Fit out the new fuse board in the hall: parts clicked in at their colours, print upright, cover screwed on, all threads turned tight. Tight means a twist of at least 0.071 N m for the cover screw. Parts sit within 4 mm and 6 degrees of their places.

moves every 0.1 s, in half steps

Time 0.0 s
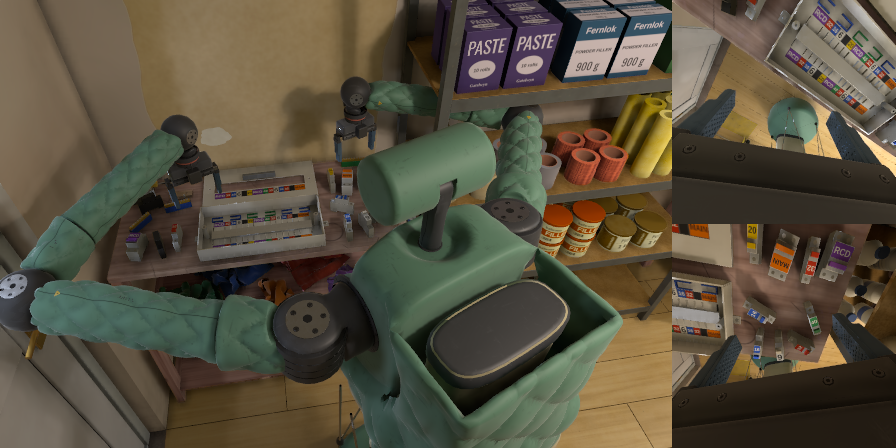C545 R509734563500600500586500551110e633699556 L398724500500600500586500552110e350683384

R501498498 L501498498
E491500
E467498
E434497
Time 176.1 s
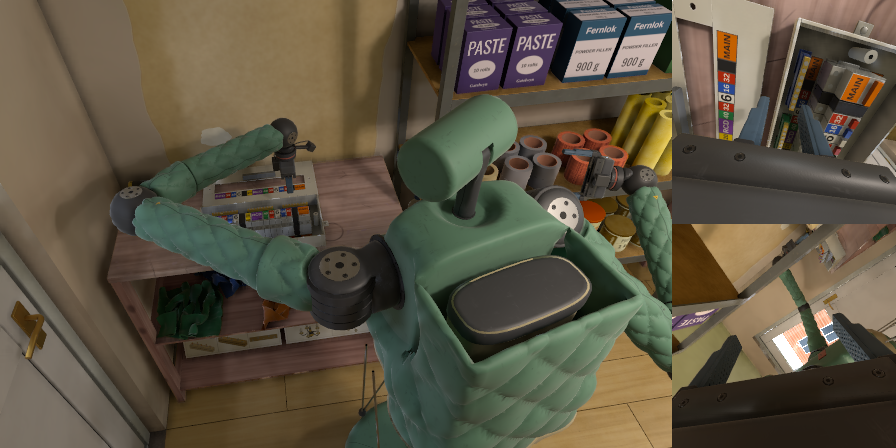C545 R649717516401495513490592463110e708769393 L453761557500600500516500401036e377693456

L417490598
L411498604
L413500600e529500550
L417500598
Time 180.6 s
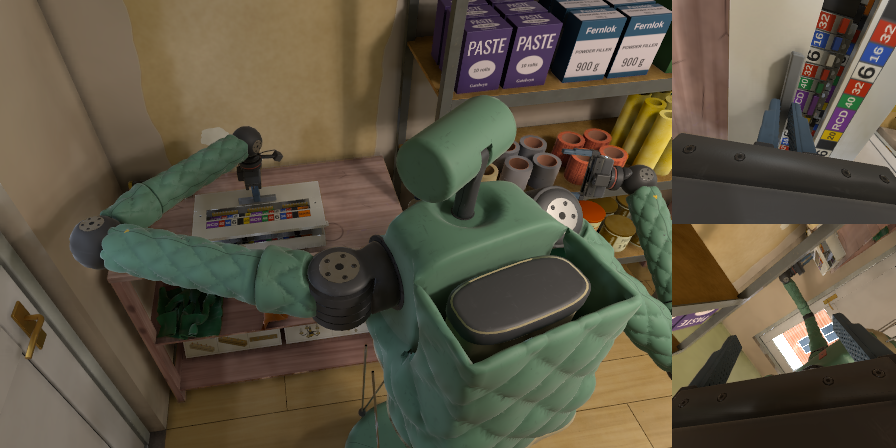C545 R649717516401495513490592463110e708769393 L430756536500600500515500401012e366690428

hold
L501504499497500500500
L501514499496500501500
L500520500
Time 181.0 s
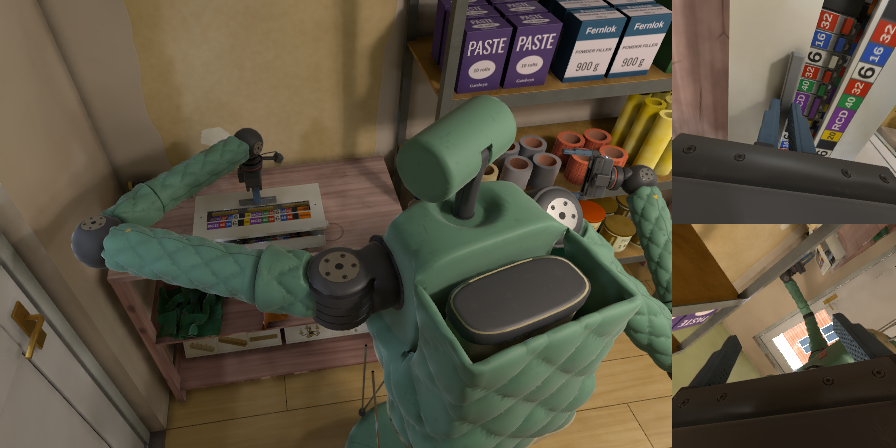C545 R649717516401495513490592463110e708769393 L430759536499600499515499401012e366691429

L501520499
L501520496
L501518496
L500512497
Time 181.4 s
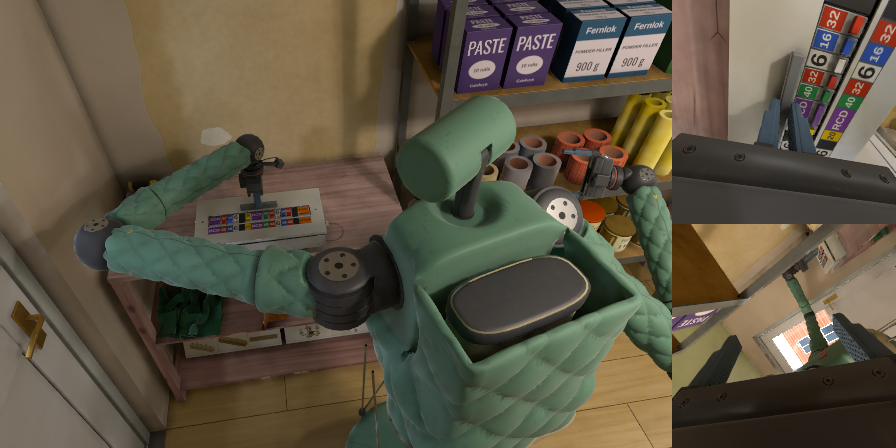C545 R649717516401495513490592463110e708769393 L430764536499600499515499401012e366693429

L501510499
L501508499
L500508497
L500506497
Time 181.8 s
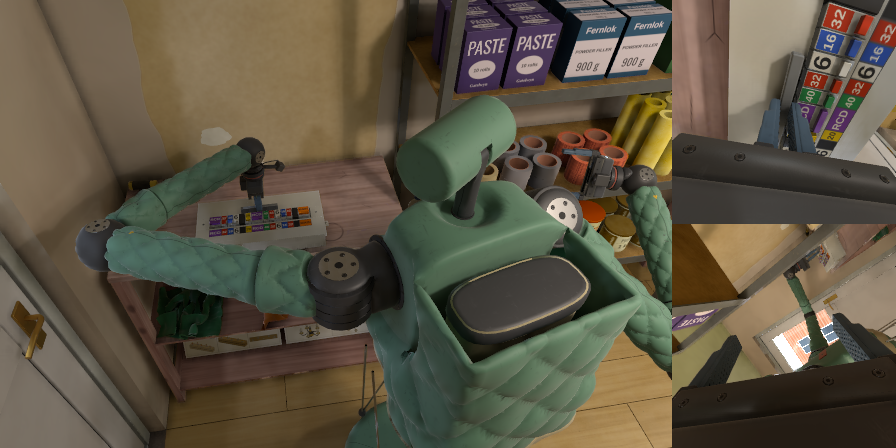C545 R649717516401495513490592463110e708769393 L430766536499600499515499401012e367694430

L500502497
L500498497
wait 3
L501496499
L501502499500500500511
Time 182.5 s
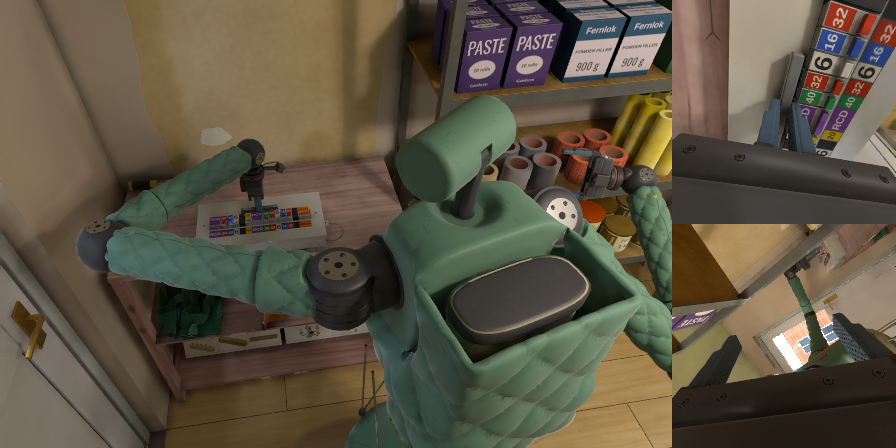C545 R649717516401495513490592463110e708769393 L430768536499600499515499401012e367695430

hold
hold
hold
L500498497
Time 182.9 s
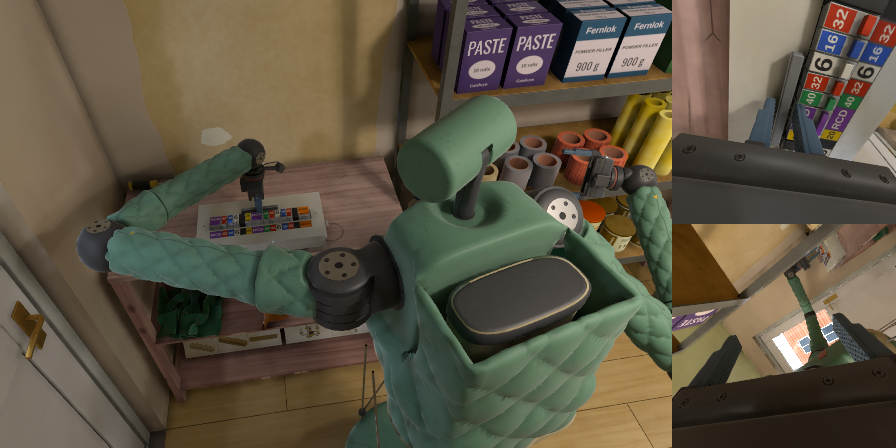C545 R649717516401495513490592463110e708769393 L430768536499600499515499401023e367695430

L500484497
L497468497500498500500
L487456501500490500500
L474458508500478500500e499480499
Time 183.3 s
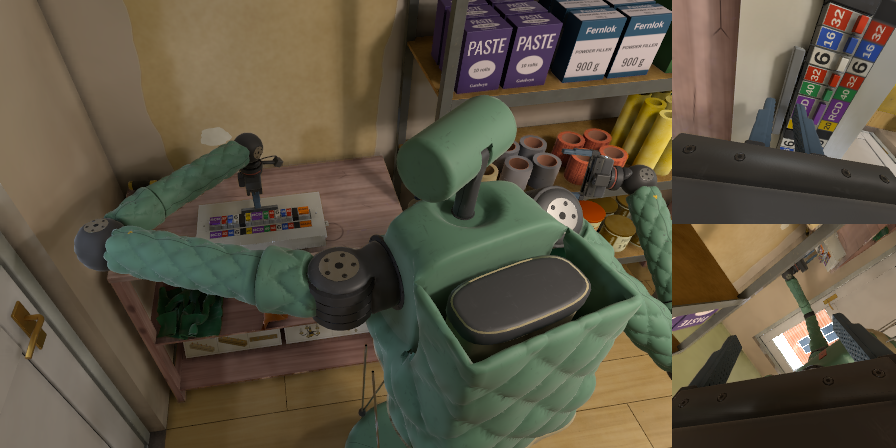C545 R649717516401495513490592463110e708769393 L429762537499600499520499402023e366693429

L446472522503454500500e499486496
L418488536503430500500e499496496
L398500541500414500500e501504504
L386498547500404500500e503506509
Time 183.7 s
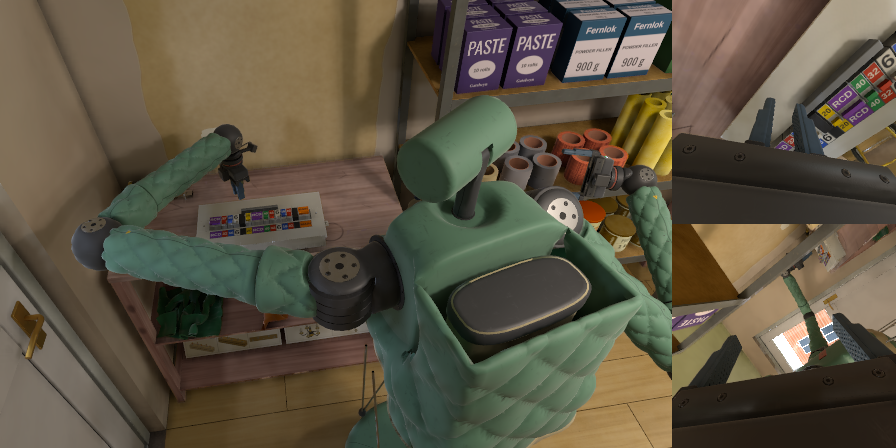C545 R649717516401495513490592463110e708769393 L411759545500600499567499425023e366692428

L385496548500404500500e504502516
L386498547501404501500e505502520
L388498546501404501500e507506524
L389494547501404501500e510504533
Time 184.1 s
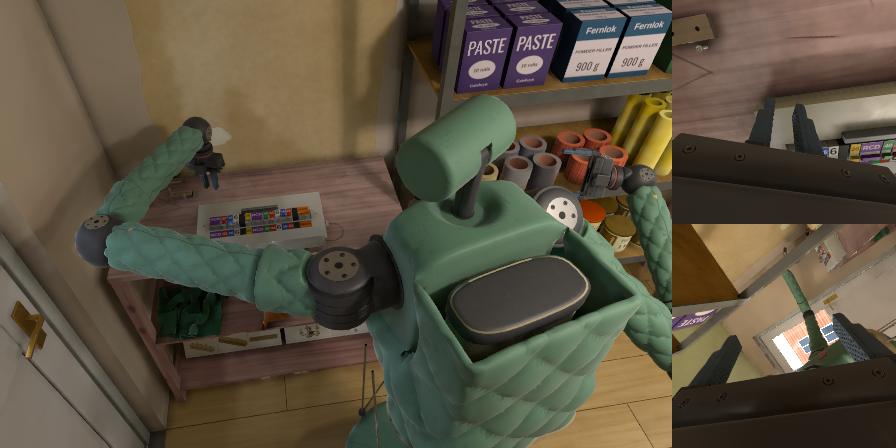C545 R649717516401495513490592463110e708768393 L387759555501600499599499487023e367692431

L389496547501404501500e512504541
L389498547501406501500e514502543
Re506500509 L401506542501414501500
L418514533500430503500
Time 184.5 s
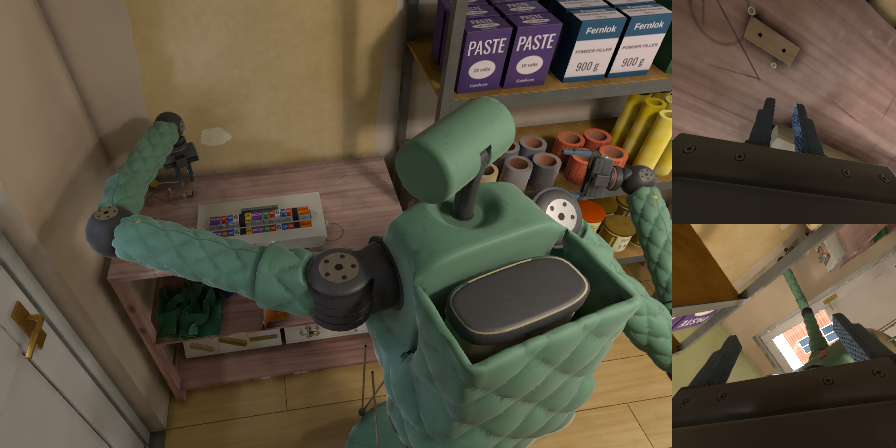C545 R649716516401495513490592463110e708769393 L365761565501600499587499550023e369692438

L449520522501456504500
L474532508500476503500
L493520501501492501500
L500506500
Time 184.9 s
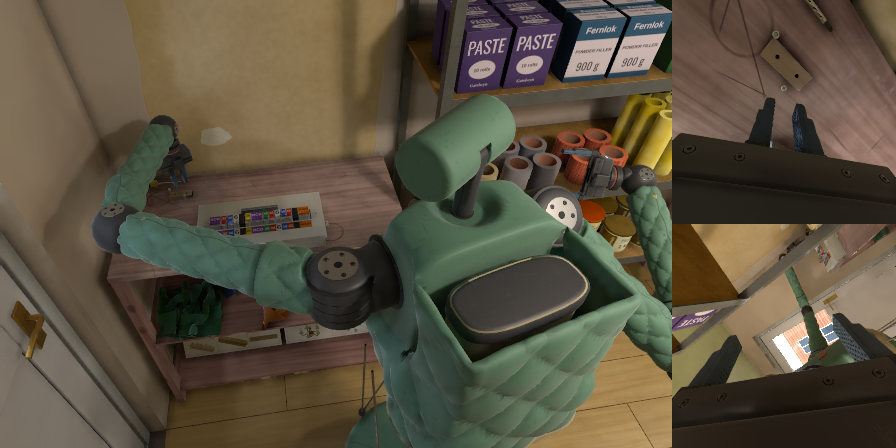C545 R649717516401495513490592463110e708768393 L359766567500600500578500563023e371694442

hold
hold
hold
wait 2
L503496500
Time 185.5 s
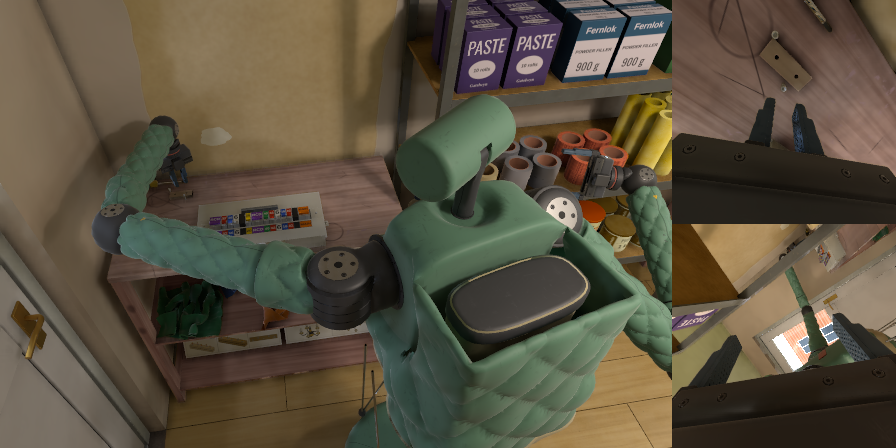C545 R649717516401495513490592463110e708768393 L359766567500600500578500563023e371695442

hold
hold
hold
L497508497
L493522499
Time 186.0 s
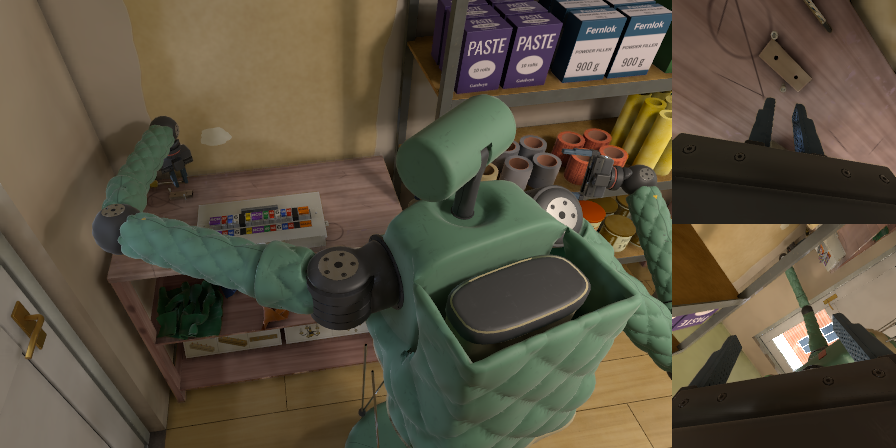C545 R649717516401495513490592463110e708768393 L359767567500600500578500563023e371695442

L496540499
L499552499
L500552497
L500540497500498500497
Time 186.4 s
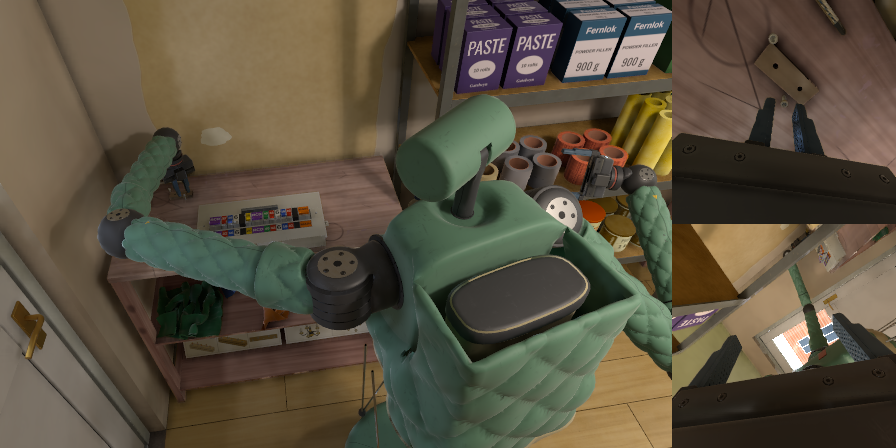C545 R649717516401495513490592463110e708768393 L359778568500600500578500563023e372700444

L501520499
L501510499501500501479
hold
hold
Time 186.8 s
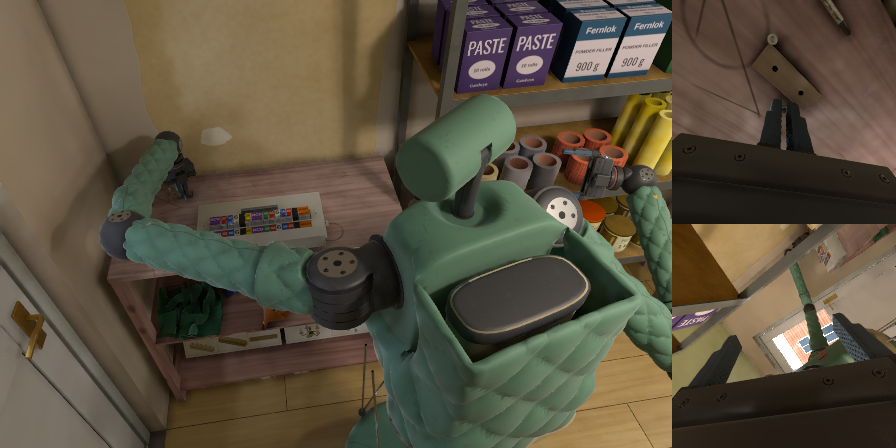C545 R649717516401495513490592463110e708768393 L359780568499600500578500563008e372701444

hold
L501496499
L501480499
L500454497
L500416497e497466500
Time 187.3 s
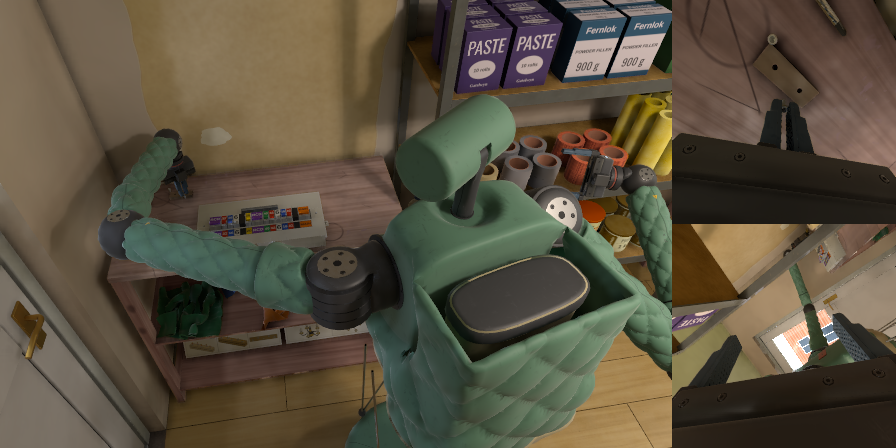C545 R649717516401495513490592463110e708768393 L359776568499600500578500563008e372700443

L503392494499496499500e497456497
L511398480499482499500e493462482
L524430462500464500500e488476465
L539464434500440500500e481488443
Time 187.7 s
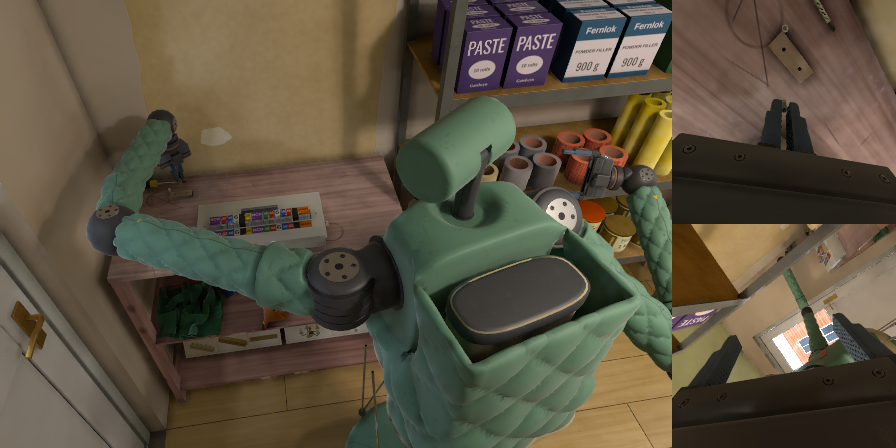C545 R649717516401495513490592463110e708769393 L361758564499600500569500573008e369692438

Re503496506 L550486414500418500500e477494425
L555498404501410499500e478498421
L558500402500406497500e481504421
L559496403500406497500e484498418
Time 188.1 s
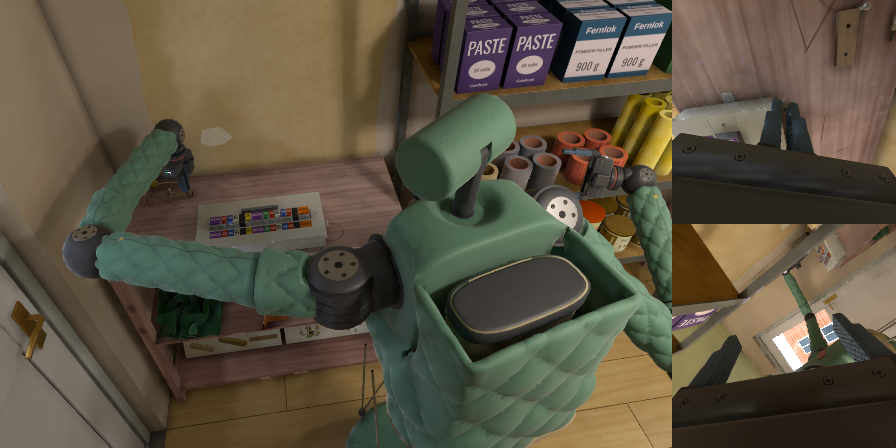C545 R649716516401495513490592463110e708768393 L372756545499600501513500599008e364690419

L560500402499406499500e488504419
L559502403499406499500e491502425
L555510413499414499500
L542524431499432499500
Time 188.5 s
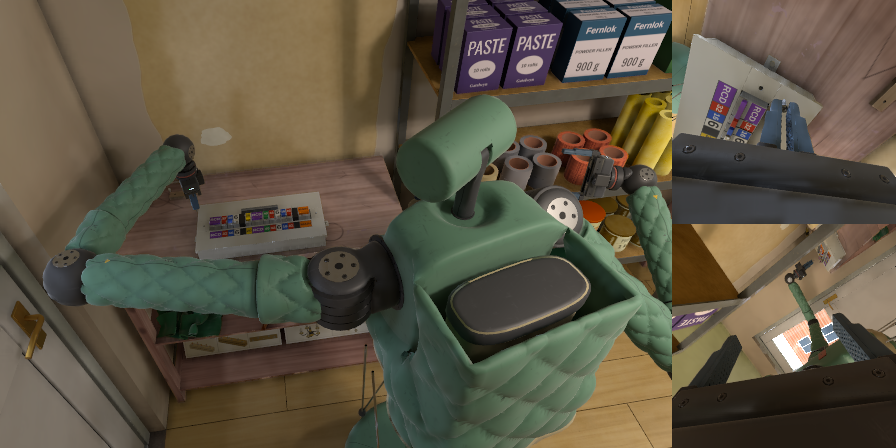C545 R649717516401495513490592463110e708768393 L384757526499600500450500587008e362691402

L526534458500460500500
L511536480500482500500
L506520494500494500500
hold
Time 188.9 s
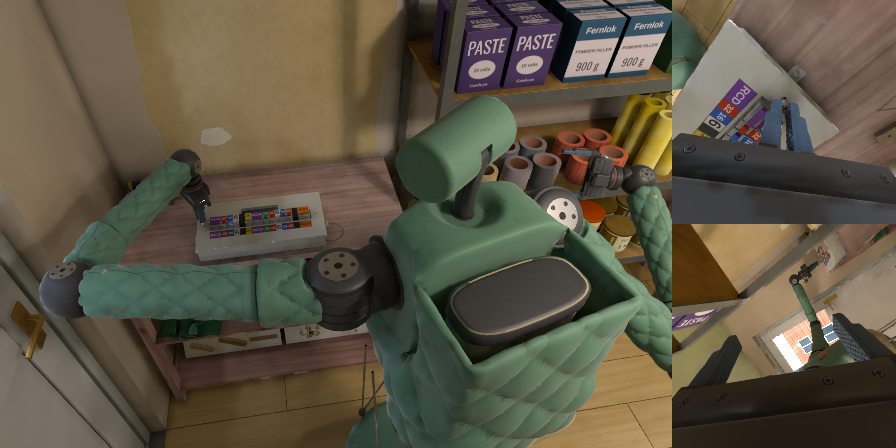C545 R649717516401495513490592463110e708768393 L387764520500600500434500575008e362693398

hold
hold
hold
hold
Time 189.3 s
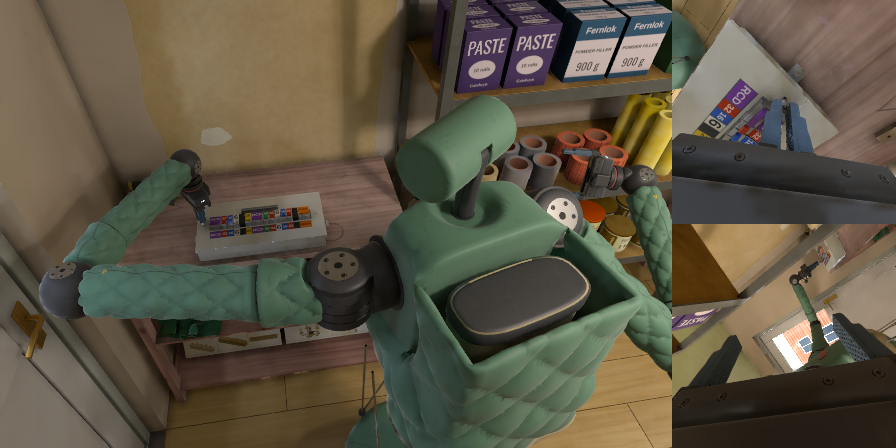C545 R649717516401495513490592463110e708768393 L387764520500600500434500575008e362693398

L500502500
L501506501
L503508500
L503506500
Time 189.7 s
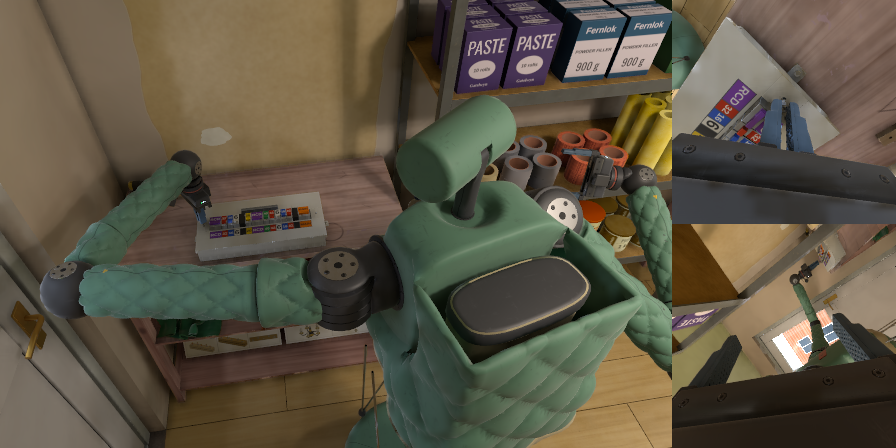C545 R649717516401495513490592463110e708768393 L387765521500600500434500575008e362694398

L503506500
L501504499
L500504497
L500502497
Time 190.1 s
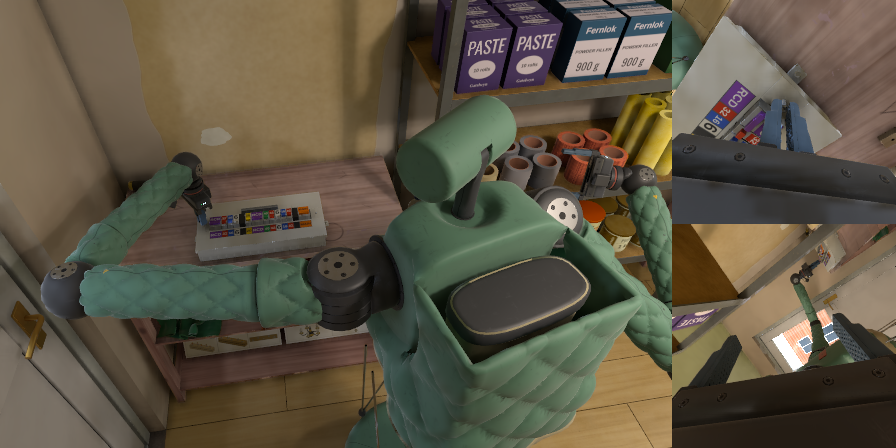C545 R649717516401495513490592463110e708768393 L387767521499600500434500575008e362694399

L501502499
L501504499
L501506499
L500508497
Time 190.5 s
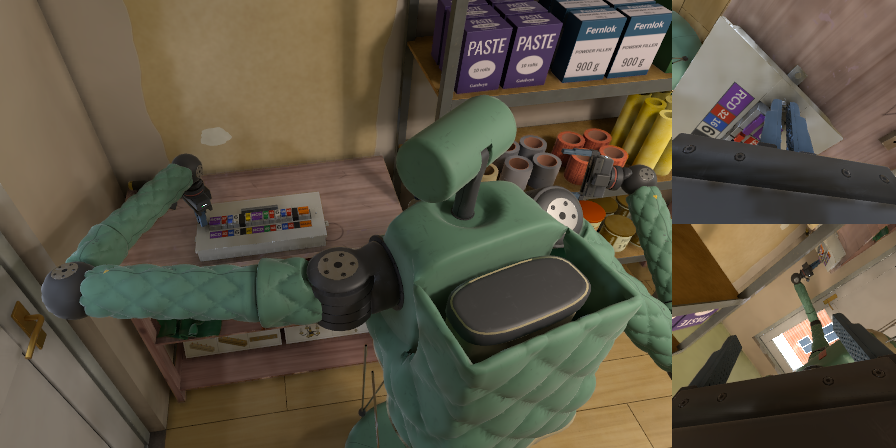C545 R649717516401495513490592463110e708768393 L387768521499600500434500575008e362695399

L500508497
L501508499
L501506499
L500504497500500500500
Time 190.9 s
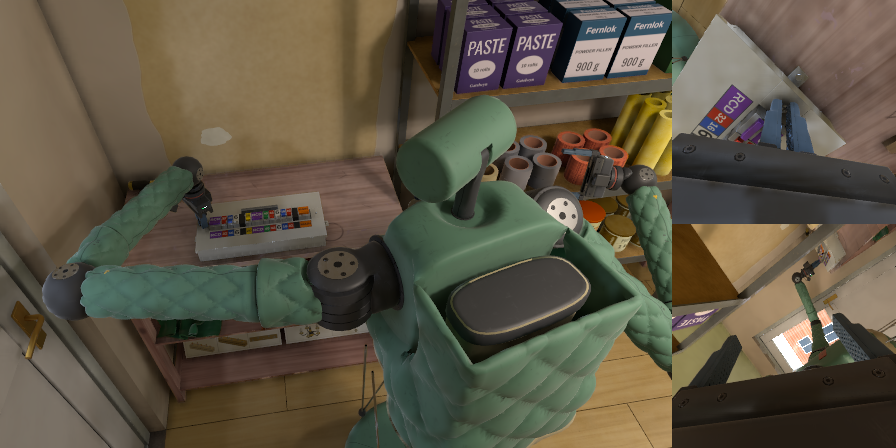C545 R649717516401495513490592463110e708768393 L387771521500600500434500575008e362695399

hold
hold
L501502499500546500500e500492508
L501502499500592500500
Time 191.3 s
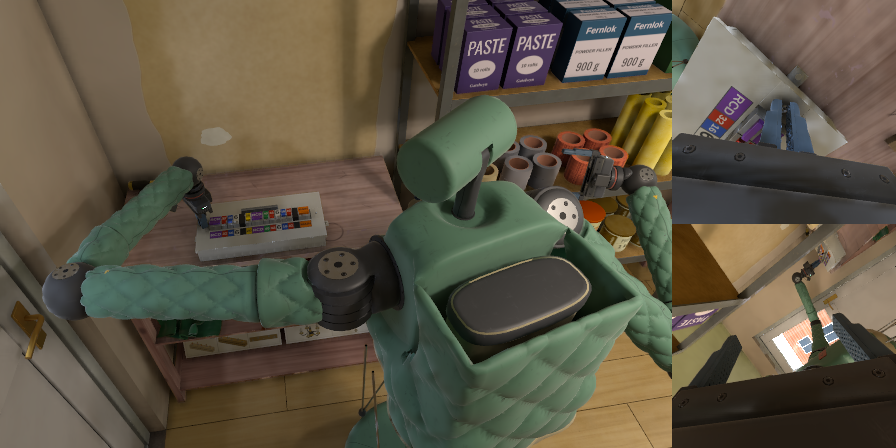C545 R649717516401495513490592463110e708768393 L387771521500600500443500582008e362695399

L501502499500612500500
L501502499500614500500
L500502497500612500500e500498503
L500502497500612500500
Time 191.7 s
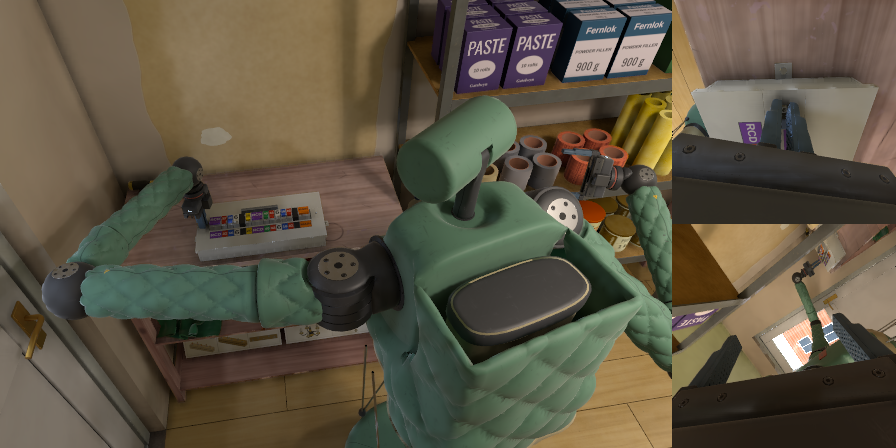C545 R649717516401495513490592463110e708768393 L387771521500600500520500598008e362694399

L500502497500612500500
L500502497500612500500e500496506
L500502497500612500500
L500502497500612500500
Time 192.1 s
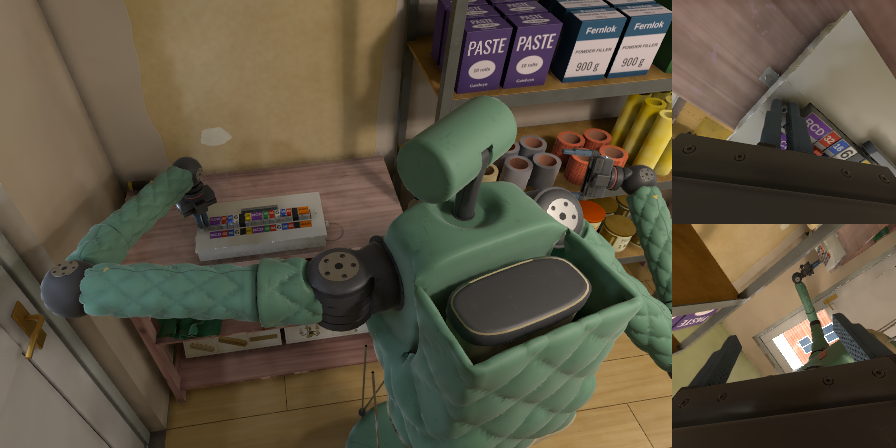C545 R649717516401495513490592463110e708769393 L387771521500600500584500554008e362693399

L500502497500612500500
L500502497500614500500e500496506
L500502497500614500500
L500502497501612501500
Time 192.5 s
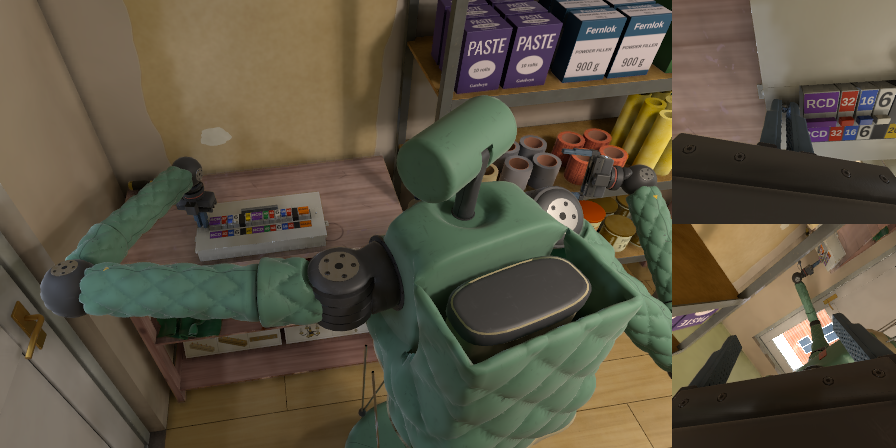C545 R649717516401495513490592463110e708768393 L387771521501600500597499476008e362693399

L500502497501610501500
L500502497500610500500e500496506
L500502497499610501500
L500502497500610503500
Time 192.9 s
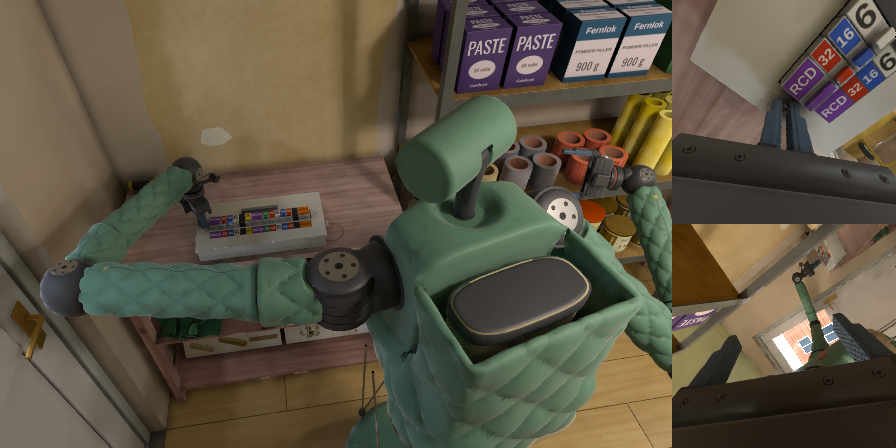C545 R649717516401495513490592463110e708768393 L387771521500600500552500414008e362693399

L500502497500614500500
L500502497500614500500e500496506
L500502497500610500500
L500502497500612500500
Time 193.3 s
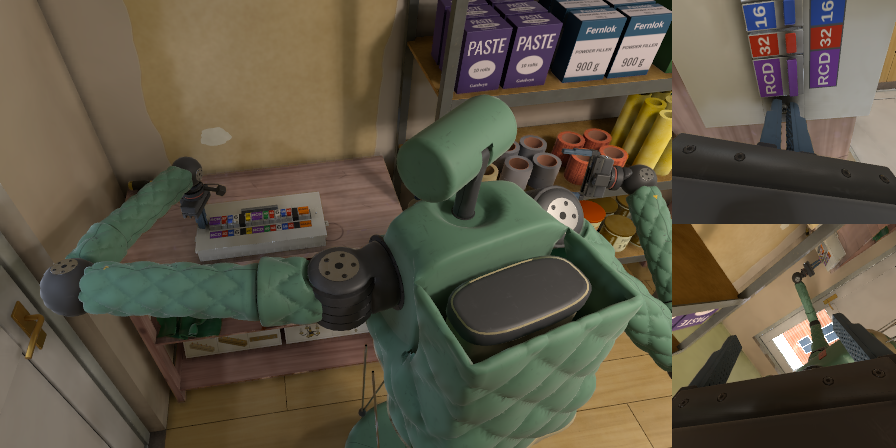C545 R649717516401495513490592463110e708768393 L387771521501600500473500404008e362692399

L499502499500610500500
L499502499500610500500e500498506
L499502499501612501500
L499502499501616501500
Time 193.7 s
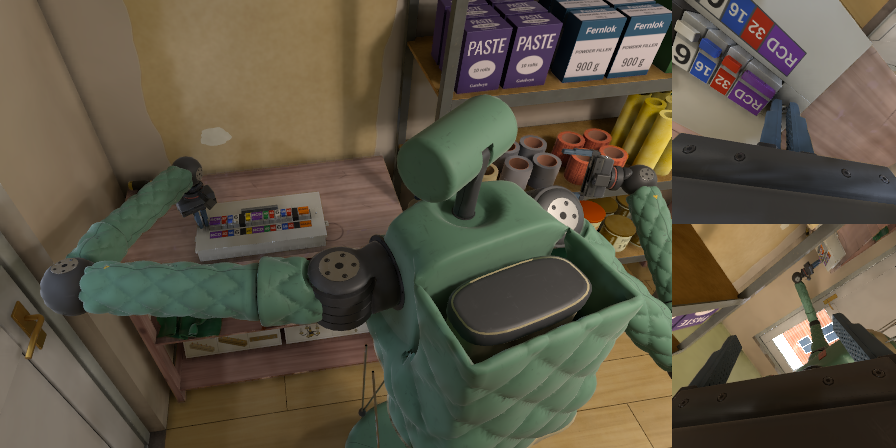C545 R649717516401495513490592463110e708768393 L387771521500600500413500451008e362692400

L500502497501612501500e500494506
L500500497500576500500
L500500497500532500500
hold
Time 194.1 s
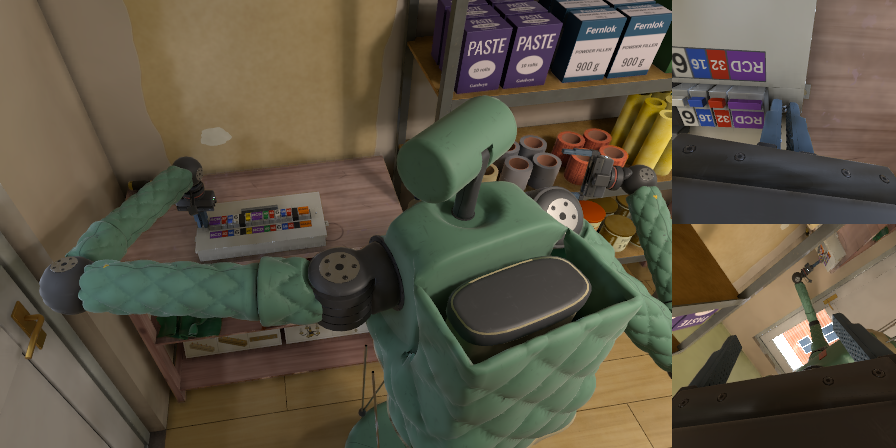C545 R649717516401495513490592463110e708768393 L387771521500600500400500503008e362691400

hold
L500498497
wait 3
L500498497500502500510
L499500499500496500505
